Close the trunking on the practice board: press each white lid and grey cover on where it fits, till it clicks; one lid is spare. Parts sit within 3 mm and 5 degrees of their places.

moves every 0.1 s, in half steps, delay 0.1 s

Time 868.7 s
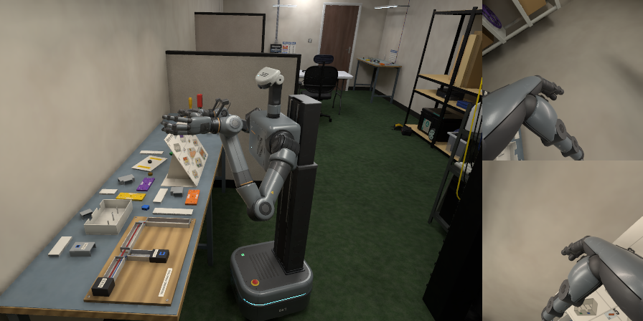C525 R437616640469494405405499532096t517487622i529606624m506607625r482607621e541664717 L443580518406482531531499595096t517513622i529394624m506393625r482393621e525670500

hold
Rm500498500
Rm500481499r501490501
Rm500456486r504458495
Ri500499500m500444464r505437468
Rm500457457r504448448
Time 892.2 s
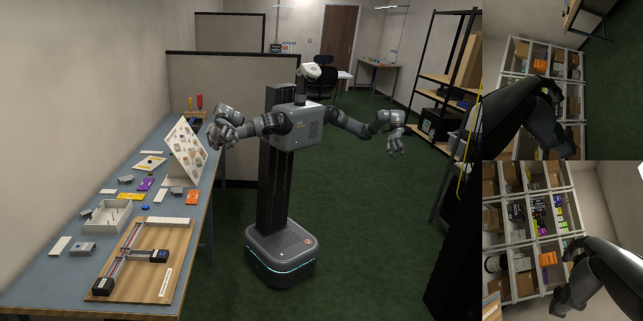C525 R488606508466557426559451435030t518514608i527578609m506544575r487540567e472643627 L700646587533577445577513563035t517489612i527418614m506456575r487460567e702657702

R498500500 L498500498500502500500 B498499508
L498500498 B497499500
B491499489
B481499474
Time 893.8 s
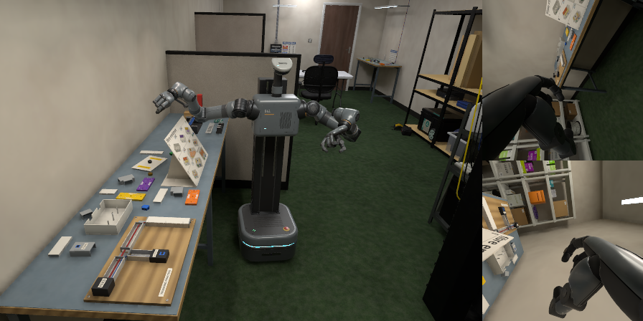C525 R394606633433557453518451415030t518514608i527578609m506544575r487540567e441644743 L617645595501577436598512516035t517489612i527418614m506456575r487460567e678657693

R505500493 L504502497 B470504466
B480503478
R503500491 L505504495 B490503492
R502502489
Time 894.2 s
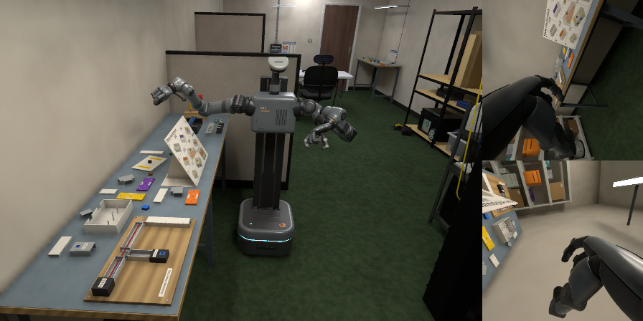C525 R383606668428557461507451413030t518514608i527578609m506544575r487540567e444644771 L600645603493577436599512503035t517489612i527418614m506456575r487460567e672657692

hold
hold
hold
hold
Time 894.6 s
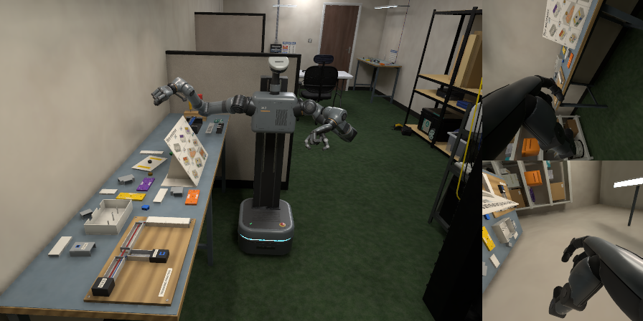C525 R384606666428557461508451413030t518514608i527578609m506544575r487540567e443644771 L602646603493577436599513504035t517489612i527418614m506456575r487460567e673657694

hold
hold
hold
hold
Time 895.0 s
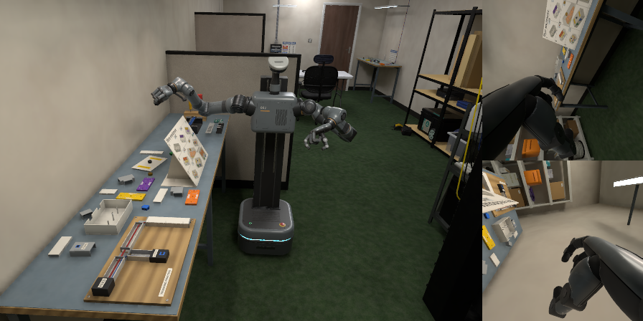C525 R384606667428557461508451413030t518514608i527578609m506544575r487540567e443644771 L601646603493577436599513504035t517489612i527418614m506456575r487460567e672657693

R498502502 B500500500
R495516509503500493500
R491536516505500485500
R482558525508500478500
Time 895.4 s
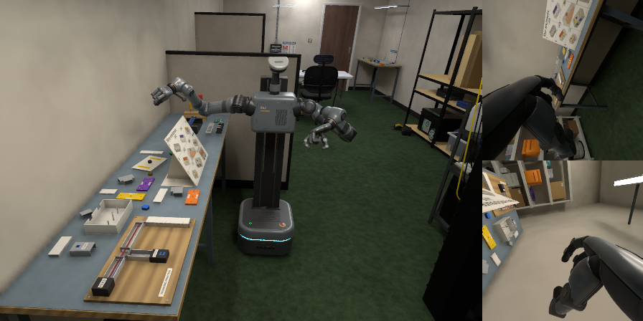C525 R383608668429559462507451413030t518514608i527578609m506544575r487540567e444644772 L601646603493577436599513503035t517489612i527418614m506456575r487460567e672657693

R476576535511500472500
R471590544512500465500
R469596546514500463500
R468600548516500463500e508498513
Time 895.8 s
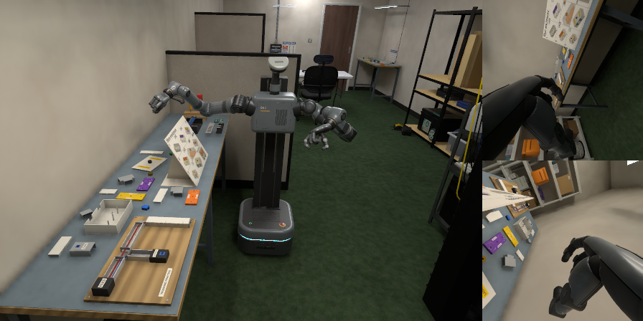C525 R379624675442575467498458409030t518514608i527578609m506544575r487540567e447646775 L601646603492577436599513503035t517489612i527418614m506456575r487460567e672657693

R467602546516502463500e504492510
R467600546516502463500
R467600546516500463500
R466600547515500461500
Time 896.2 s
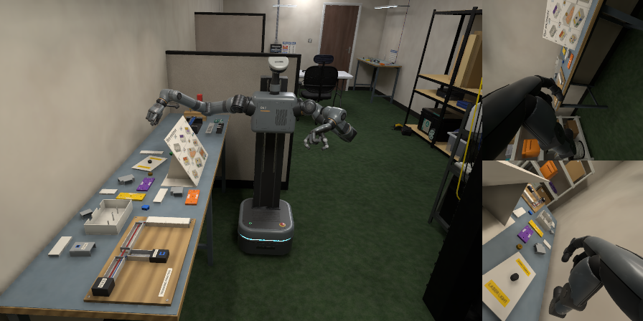C525 R372647685466591476487470405030t518514608i527578609m506544575r487540567e447645777 L601646603492577436599513503035t517489612i527418614m506456575r487460567e672657693

R465600545515502459500
R465600545516502454500
R465598545518500452500
R468592540516500454500
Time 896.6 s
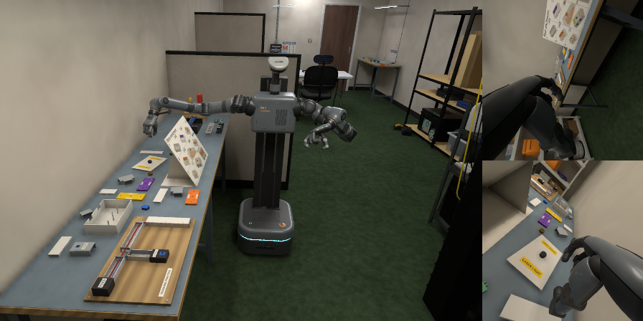C525 R365670695497599487480487403030t518514608i527578609m506544575r487540567e443644770 L601646603492577436599513503035t517489612i527418614m506456575r487460567e672657693

R473586533514502461500
R482568523510502474500
R490548514506502487500
R497524507
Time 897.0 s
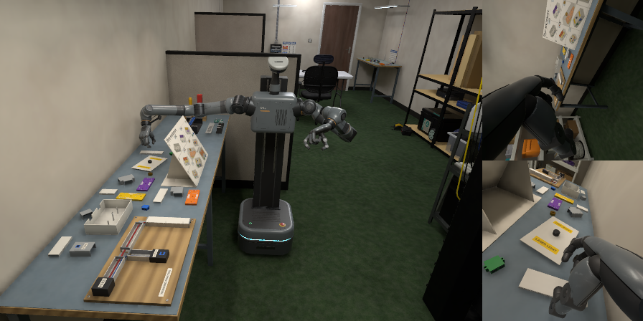C525 R361688702525597497479502402030t518514608i527578609m506544575r487540567e435641754 L601646603493577436599512503035t517489612i527418614m506456575r487460567e672657693

R499506504
R498500502500500500500
hold
hold
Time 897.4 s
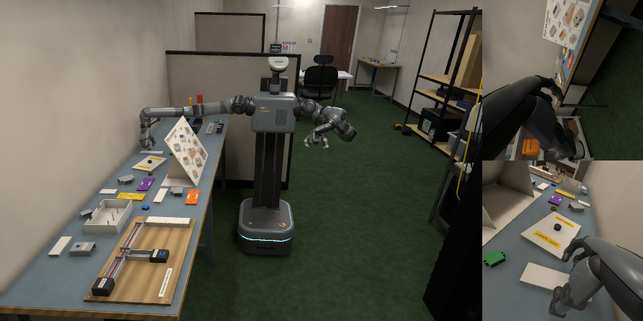C525 R361692703528596497479504402030t518514608i527578609m506544575r487540567e434642751 L601646603493577436599513503035t517489612i527418614m506456575r487460567e672657693

R498510500
R496518499500500502500
R494524499
R494528499
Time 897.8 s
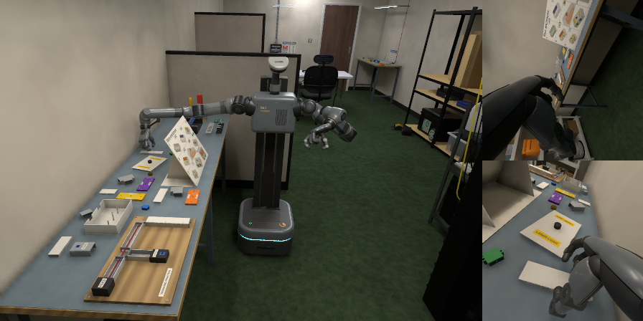C525 R360694703527596497479503402030t518514608i527578609m506544575r487540567e434642749 L601646603493577436599513503035t517489612i527418614m506456575r487460567e672657693

R496528499
R500524500
R500518500
R500510500
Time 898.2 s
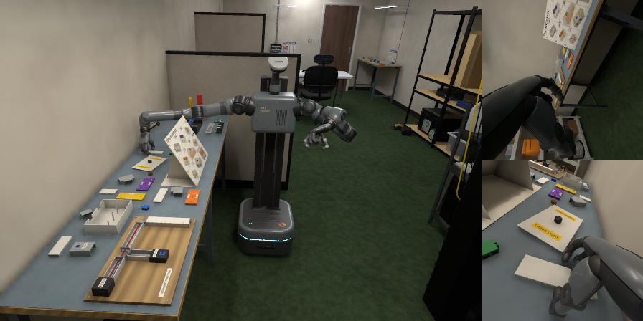C525 R359700702527596498479504402030t518514608i527578609m506544575r487540567e434644746 L601646603493577436599512503035t517489612i527418614m506456575r487460567e672657693

R500504500
hold
Ri500500501
hold
Rt500502499i500497500
Rt500508499i499492500
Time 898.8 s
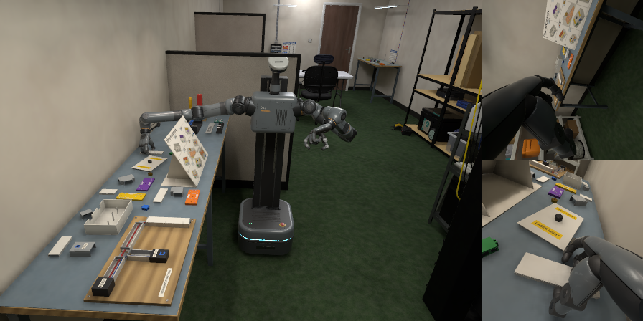C525 R359701702527596497479503402030t518514608i527578609m506544575r487540567e434644745 L601646603493577436599513503035t517489612i527418614m506456575r487460567e672657693

Rt500511499i499489499
Rt500507500i500498500
Rt501507498i500493497m500500498r500500498
Rt502515495i499485493m500500497r500500497
Rt502520493i498479490
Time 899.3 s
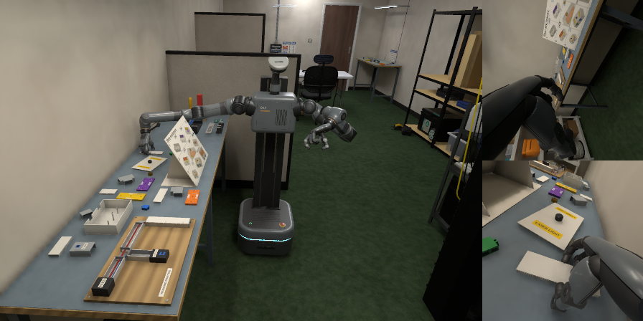C525 R359701702527596498479504402020t517521608i526572609m506544574r487540566e434644745 L601646603493577436599513503035t517489612i527418614m506456575r487460567e672657693

Rm500500497r500500497
Rt502522492i498479490m500500497r500500497
Rt503522492m500500497r500500497
Rm500500497r500500497
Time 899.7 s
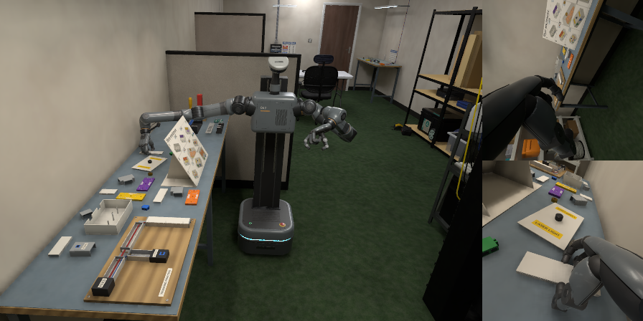C525 R359701702527596498479504402019t516522607i526572609m506544570r487540562e434644745 L601646603493577436599513503035t517489612i527418614m506456575r487460567e672657693

R500496500m500500497r500500497
R501478496t503520493i498480490m500500497e503488516
R506456489500502502500t503515495i499483493m500500497r500501497
R515432481497504507500i499484493m500500497
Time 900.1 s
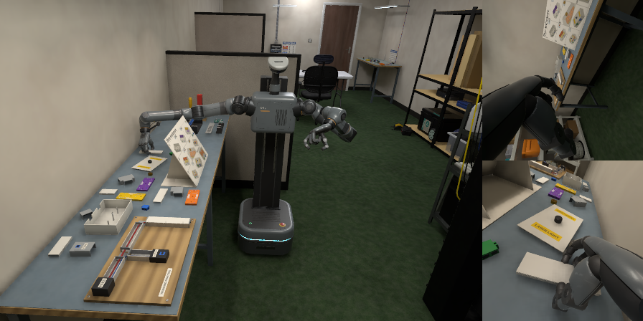C525 R359698702527596498478504402019t516522608i526572609m506544567r487540559e434643747 L601646603493577436599512503035t517489612i527418614m506456575r487460567e672657693

R522414474494506513500
R524402463492508522500t504516495i499483493m500501498r500501499
R527394455487508531500t504518494i499481492r500502499
R526390453486508537500t504521493i499479490
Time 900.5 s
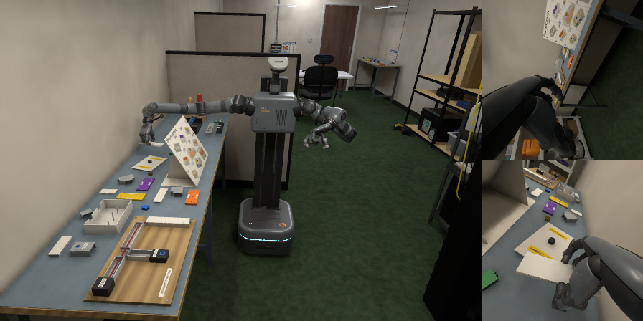C525 R363679695514599492473496404020t517522607i526572609m506545564r487542557e438641761 L601646603493577436599512503035t517489612i527418614m506456575r487460567e672657693

R524390451485510541500t503522492i498478489
R524390449485510541500
R524392449483510540500t504522492e515520514
R524394449483510540500e509524503
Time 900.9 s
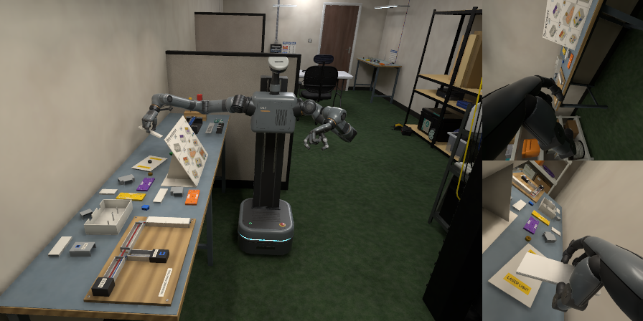C525 R368654685483597482470477407020t516522608i526572609m506545563r486543556e443641772 L601646603493577436599512504035t517489612i527418614m506456575r487460567e672657693

R523394447482510538500
R529398446482510534500
R534398441479508530500
R540404440480508526500
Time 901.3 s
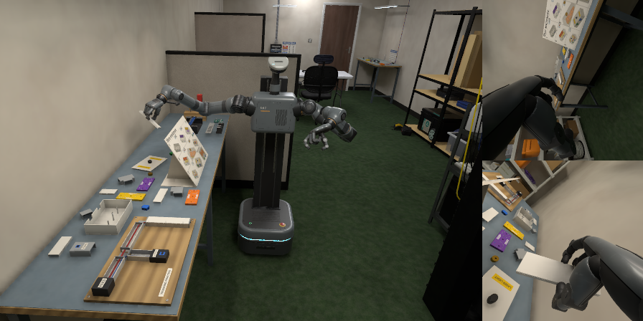C525 R373630673456585471472457414020t516522608i526572609m506545563r486543556e444644772 L601646603493577436599512503035t517489612i527418614m506456575r487460567e672657693

R546408437479510520500
R551412432478508514500
R555418432477508510500
R559422429478508504500
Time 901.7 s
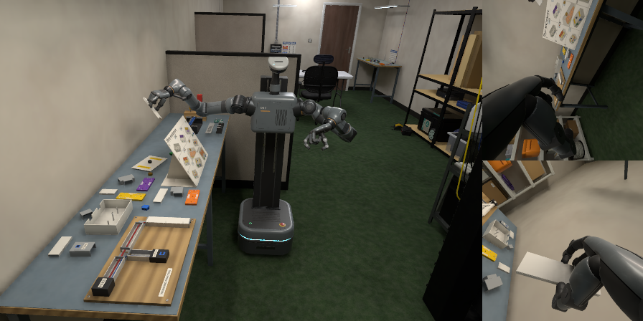C525 R383610659444573462474440424020t516522608i526572609m506545563r486543556e440643765 L601646603493577436599512503035t517489612i527418614m506456575r487460567e672657693

R563428428478506500500
R568432427479504496500e477460449
R572438426478504490500e479450447
R576442426477504486500e480440445
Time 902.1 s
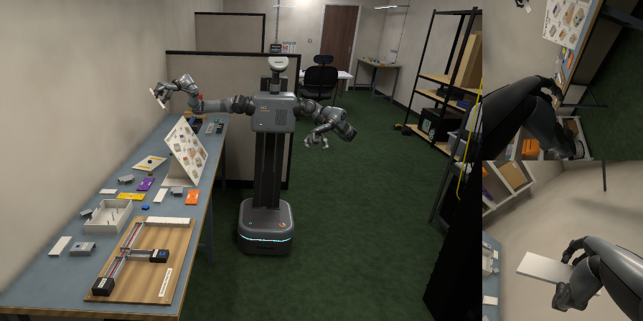C525 R397594643443568453469430436020t516522608i526572609m506545563r486543556e434636754 L601645603493577436599512504035t517489612i527418614m506456575r487460567e672657693

R578448425479502483500e484438446
R580450425478502481500e492428444
R582454425478504479500e499418447
R585462426478504477500e507414448
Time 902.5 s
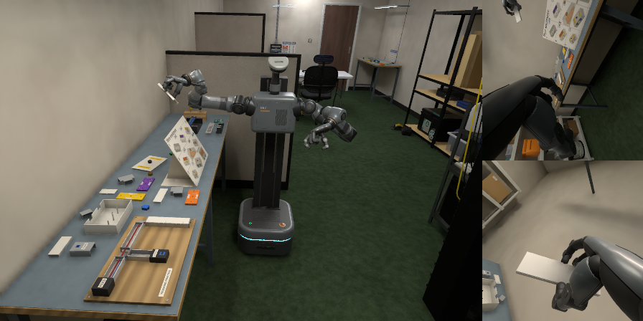C525 R415583626452567443458426448020t516522608i526572609m506545563r486543556e431622742 L601646603493577436599512504035t517489612i527418614m506456575r487460567e672657693

R589468428478502477500e516412453
R592484431480502477500
R595504437479502475500
R595530449481502475500
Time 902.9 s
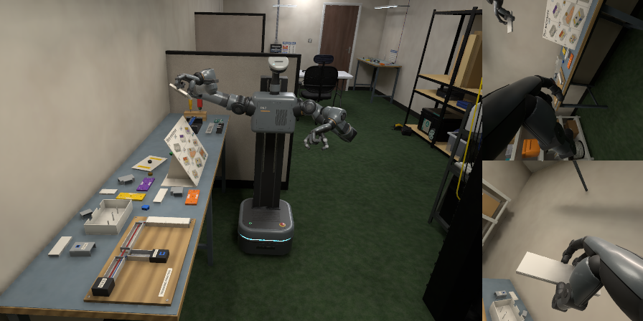C525 R435579610462566434444427459020t516522608i526572609m506545563r486543556e434603732 L601646603493577436599512504035t517489612i527418614m506456575r487460567e672657693

R590558460484502476500
R588574466486502478500
R584578471488502478500
R579574474488500478500
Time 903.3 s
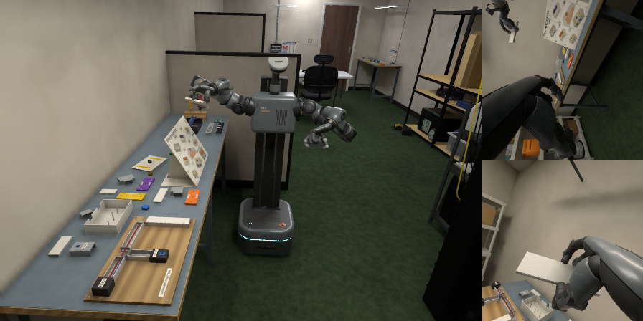C525 R455592601473564428431435468020t516522608i526572609m506545563r486543556e440591724 L601646603493577436599512504035t517489612i527418614m506456575r487460567e672657693

R571564475491500481500e529472456
R558550482493500485500e524482461
R540536487496500489500
R519518495497500494500t505520492i498480490
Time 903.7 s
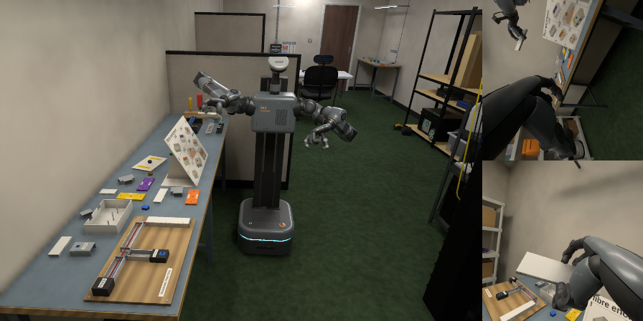C525 R470605596481562424423442472020t516522608i526572609m506545563r486543556e446584715 L601646603493577436599512504035t517489612i527418614m506456575r487460567e672657693

Rt505516495i499483493m500500499
Rt504511497i499488496r500500499
Rt503509497i499489496
hold
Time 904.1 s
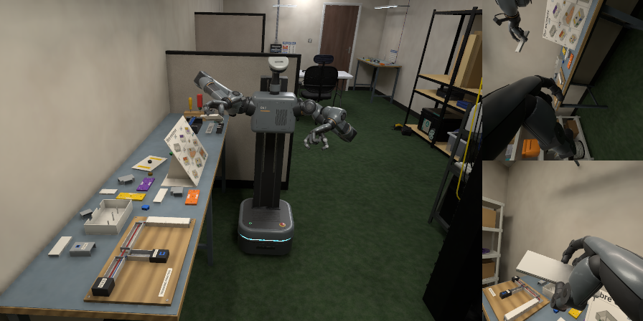C525 R471606596482562424422443473020t518522608i526572609m506545562r486543556e448584713 L601646603493577436599512503035t517489612i527418614m506456575r487460567e672657693

Rt502510497r500500501
B502500501
R500500500 B508500502
B516500505
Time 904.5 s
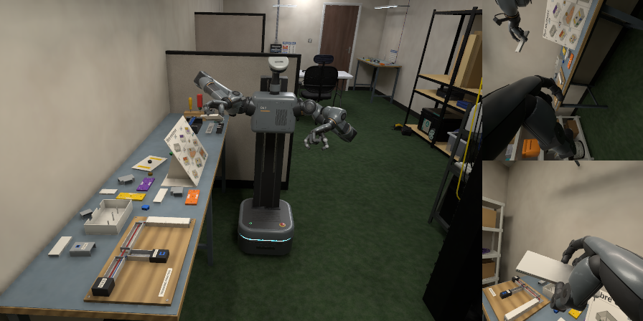C525 R471606596482562424422443473020t518521607i526572609m506545562r486543556e448584713 L601645603493577436599513504035t517489612i527418614m506456575r487460567e672657693

B525500508
R501504492 B534500510
B541500512
B548501514
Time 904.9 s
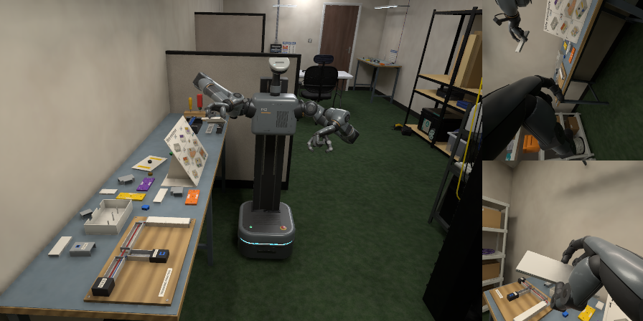C525 R475606581484562423423443471020t518521607i526572609m506545562r486543556e448584700 L604645592494577436599513506035t517489612i527418614m506456575r487460567e673657685

B554501517
B560501517
B564501517
B567501520
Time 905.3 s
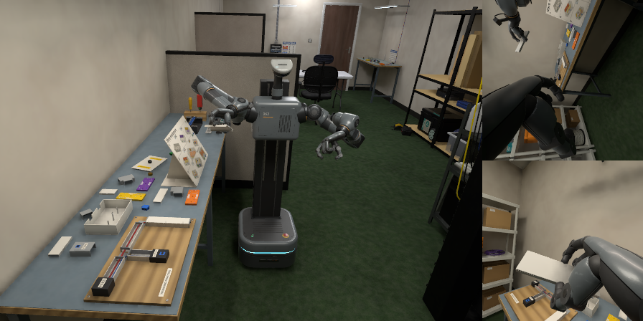C525 R482606553488562422425443467020t518521607i526572609m506545562r486543556e449584672 L611645570497577436599513511035t517489612i527418614m506456575r487460567e675657668

R502500498 B569501521
L502500502 B570501521
B570501521
B569501521
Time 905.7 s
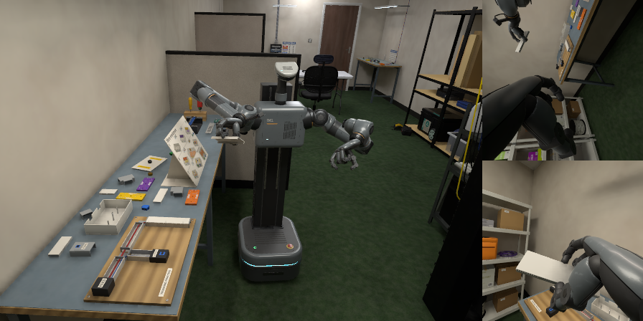C525 R494606518492562422427443462020t518521607i526572609m506545562r486543556e454583636 L621646543501577436598512517035t517489612i527418614m506456575r487460567e679657645

B567501521
B564501520
B559501518
R499498504 L500498502 B554501516
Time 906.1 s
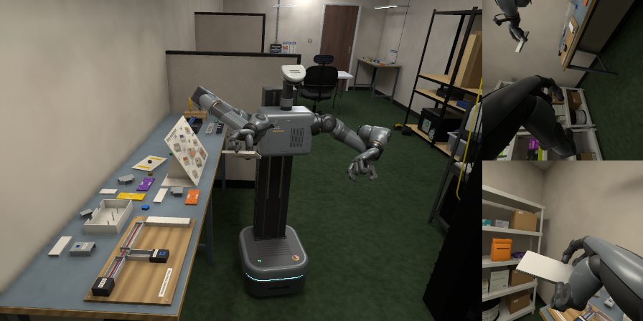C525 R507606485497562422429443458020t518521607i526572609m506545562r486543556e460583600 L632646519505577436596512523035t517489612i527418614m506456575r487460567e684657624

L498498502 B548501514
B541501512
B533501509
B525501507
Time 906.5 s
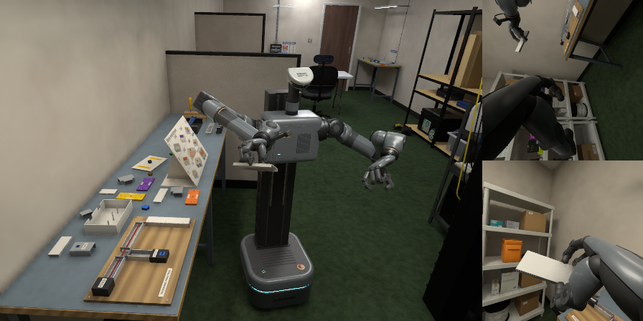C525 R517606463501562422431443455020t518521607i526572609m506545562r486543556e465583575 L641646502508577437595512527035t517489612i527418614m506456575r487460567e688657608

B517500504
B508500501
R499496504500500498500 B506500496
B512500488
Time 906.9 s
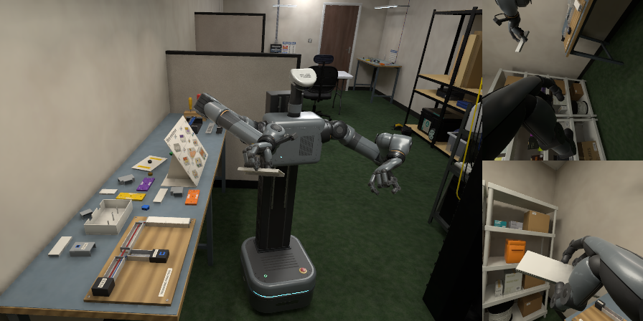C525 R520606457501562422432443454020t518521607i526572609m506545562r486543556e468583565 L644646496509577437595513528035t517489612i527418614m506456575r487460567e690657602

R500500500 B524500475
R499506492 L500504490 B536499463
B547498452
R494506491 L496504490 B555497445
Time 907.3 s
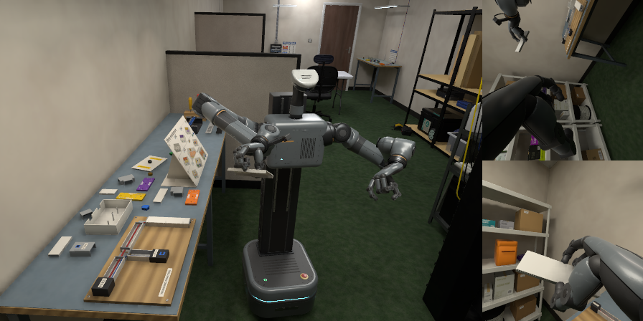C525 R509605451495562422428444460020t518521607i526572609m506545562r486543556e466584562 L635645480504577436597513521035t517489612i527418614m506456575r487460567e690657586

B560497440
L496500501 B563496437
Rt501510497i499490496m500500501 B565496436
R498500502 B565496436
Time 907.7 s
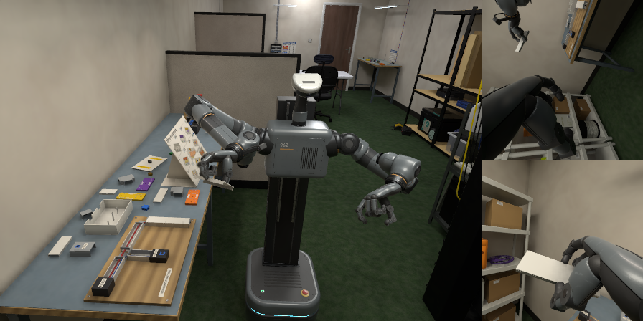C525 R481606438481562424422444473020t518521607i526572609m506545562r486543556e459584556 L610646443492577436599513503035t517489612i527418614m506456575r487460567e684657540

B561496441
B555497446
R501496506 L501496506 B547498455
B539498464
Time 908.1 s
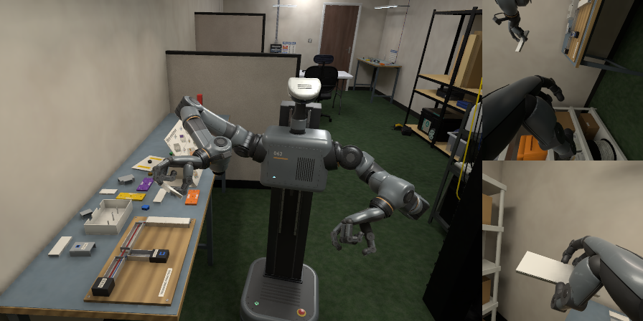C525 R451607430469562428418444487020t517521607i526572609m506545563r486543556e451584551 L580646413481577439598512485035t517489612i527418614m506456575r487460567e669657493

R505496503 B528499474
B516499485
R505498503 L505496505
hold
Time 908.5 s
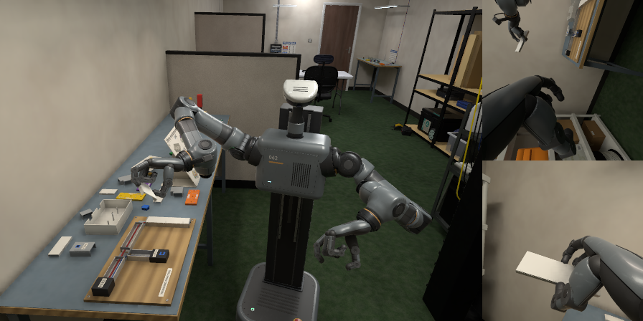C525 R440607427464562431417444493020t517521607i526572609m506545563r486543556e447584548 L567646402477577441597512478035t517489612i527418614m506456575r487460567e660657472

L505496505
R500498500
hold
hold
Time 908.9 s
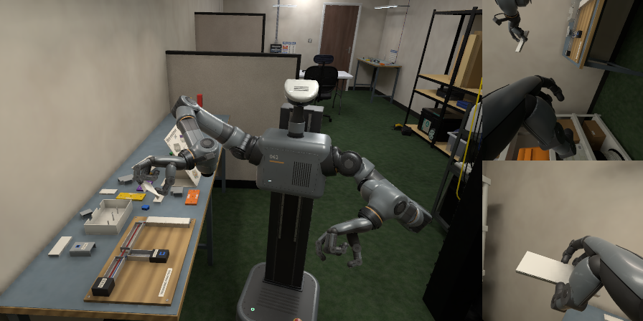C525 R441606428464562431418444493020t517521607i526572609m506545563r486543556e447583548 L568646403477577440597513479035t517489612i527418614m506456575r487460567e660657473

hold
hold
hold
hold
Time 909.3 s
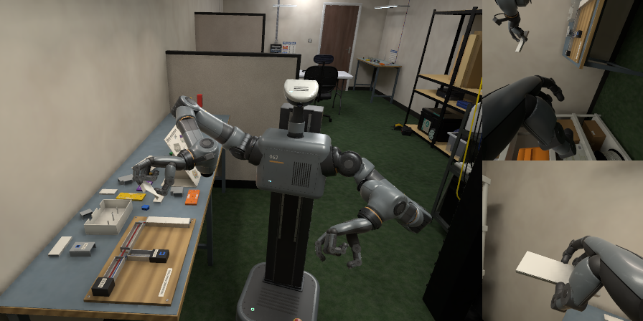C525 R441606428464562430418444493020t517521607i526572609m506545563r486543556e447583548 L568646403477577440597513479035t517489612i527418614m506456575r487460567e660657472

R488492514501502496500 B500500500
R478480534503506493500
R465466557504512489500
R454466571506516487500
